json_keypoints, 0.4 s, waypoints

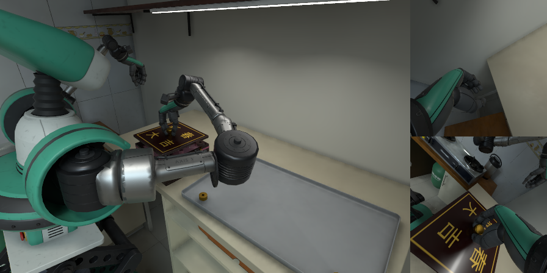R 426 39 144, 1 2 -100, -16 99 2, 12, tips 15 32 124, 25 59 126, 6 59 125, -10 43 56, -22 42 51. L 530 430 244, 1 0 -100, -98 -18 -1, 18, tips 15 -30 124, 21 -63 125, 4 -63 125, -12 -64 121, -28 -65 109. Base. Camera -15 -643 529, 60 66 -46, 73 -68 -3
{"right": {"points": [424.9, 37.2, 264.4, 428.8, 23.5, 144.2, 423.6, 55.1, 144.7], "thumb": [15.2, 32.1, 124.2], "index": [24.8, 59.4, 125.6], "middle": [6.2, 58.9, 125.1], "ring": [-10.1, 42.6, 55.5], "little": [-22.1, 42.1, 50.6]}, "left": {"points": [529.4, 429.9, 364.4, 511.6, 426.4, 244.2, 549.2, 433.1, 244.5], "thumb": [15.2, -30.0, 124.4], "index": [21.4, -63.1, 125.3], "middle": [4.0, -63.3, 125.2], "ring": [-12.2, -63.9, 121.4], "little": [-27.6, -65.3, 109.3]}, "base": [0.0, 0.0, 0.000]}

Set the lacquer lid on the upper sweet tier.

{"right": {"points": [424.6, 37.1, 254.7, 427.6, 29.4, 134.6, 424.4, 49.1, 134.9], "thumb": [17.7, 50.1, 118.2], "index": [22.1, 49.4, 122.2], "middle": [5.6, 51.8, 121.5], "ring": [-10.5, 42.0, 55.8], "little": [-21.5, 41.6, 51.1]}, "left": {"points": [529.2, 430.1, 364.4, 511.4, 426.5, 244.3, 549.0, 433.2, 244.6], "thumb": [15.0, -29.2, 124.0], "index": [21.4, -62.9, 125.2], "ring": [-12.1, -63.3, 121.4], "little": [-27.6, -65.0, 109.3]}, "base": [0.0, 0.1, 0.000]}
